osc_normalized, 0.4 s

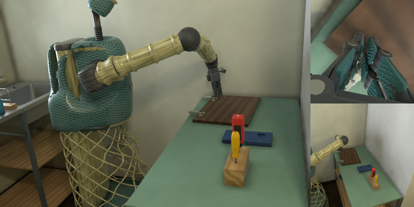R 687 287 52, 16 5 -99, 26 -96 0, 8. Base. Camera 719 -1739 702, -21 92 -32, 98 18 -9

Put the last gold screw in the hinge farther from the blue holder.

[0.001, 0.001, -0.034, 0.000, 0.000, 0.000, 0.85, 0.000, 0.000, 0.000]
